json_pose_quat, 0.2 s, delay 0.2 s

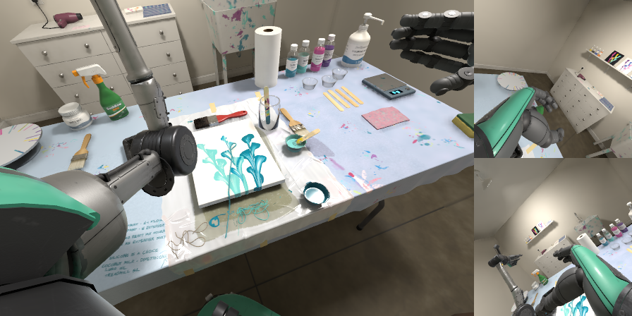R 466 -46 397, -33 94 -9, 92 34 21, 96, tips 15 -12 123, 21 106 124, 4 106 125, -13 107 122, -28 104 102. L 493 546 479, 83 39 -41, 44 -90 5, 41, tips 15 -18 124, 24 -74 125, 6 -74 125, -10 -40 66, -21 -39 59. Camera 140 38 508, 57 34 -75, 44 -89 -7
{"right": {"position": [0.466, -0.046, 0.397], "rotation": [0.507, -0.360, -0.644, -0.447], "gripper": 0.096, "thumb": [0.015, -0.012, 0.123], "index": [0.021, 0.106, 0.124], "middle": [0.004, 0.106, 0.125], "ring": [-0.013, 0.107, 0.122], "little": [-0.028, 0.104, 0.102]}, "left": {"position": [0.493, 0.546, 0.479], "rotation": [0.102, -0.813, -0.205, -0.535], "gripper": 0.041, "thumb": [0.015, -0.018, 0.124], "index": [0.024, -0.074, 0.125], "middle": [0.006, -0.074, 0.125], "ring": [-0.010, -0.040, 0.066], "little": [-0.021, -0.039, 0.059]}}

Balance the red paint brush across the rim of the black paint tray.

{"right": {"position": [0.466, -0.047, 0.397]}, "left": {"position": [0.544, 0.532, 0.422], "rotation": [0.082, -0.880, -0.091, -0.458], "gripper": 0.038, "thumb": [0.015, -0.021, 0.125], "index": [0.024, -0.073, 0.125], "middle": [0.006, -0.072, 0.125], "ring": [-0.010, -0.041, 0.066]}}
